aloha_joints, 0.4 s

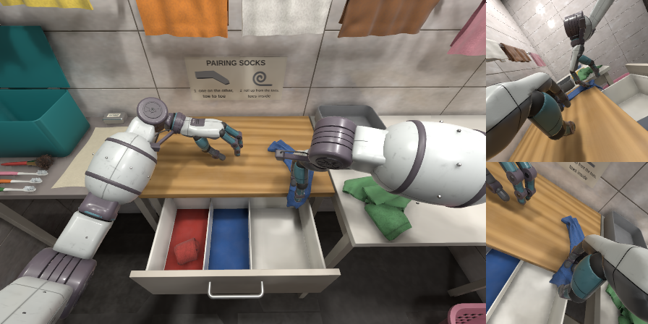R joints 92 55 -82 127 49 -84 80, 585 -163 871, -23 3 -97, 96 -12 -23, 44, tips 21 27 153, 29 92 154, 5 91 154. L joints 58 24 -22 91 94 -80 -61, 707 47 899, 0 -50 -86, 0 86 -50, 36, tips 21 -30 153, 30 -86 154, 6 -86 154. Torso joints 453. Base. Head 0 48. Camera 208 0 1409, 67 0 -74, 0 -100 0
[1.005, 0.421, -0.379, 1.584, 1.643, -1.394, -1.069, 0.30, 0.021, -0.030, 0.153, 0.030, -0.086, 0.154, 0.006, -0.086, 0.154, 1.598, 0.958, -1.430, 2.213, 0.850, -1.471, 1.393, 0.37, 0.021, 0.027, 0.153, 0.029, 0.092, 0.154, 0.005, 0.091, 0.154, 0.453, 0.000, 0.000, 0.000, 0.000, 0.837]

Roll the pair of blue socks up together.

[1.005, 0.421, -0.379, 1.584, 1.642, -1.394, -1.069, 0.30, 0.021, -0.029, 0.153, 0.030, -0.086, 0.154, 0.006, -0.086, 0.155, 1.558, 0.970, -1.454, 2.282, 0.640, -1.476, 1.491, 0.50, 0.021, 0.020, 0.153, 0.030, 0.102, 0.155, 0.006, 0.102, 0.154, 0.453, 0.000, 0.000, 0.000, 0.000, 0.835]
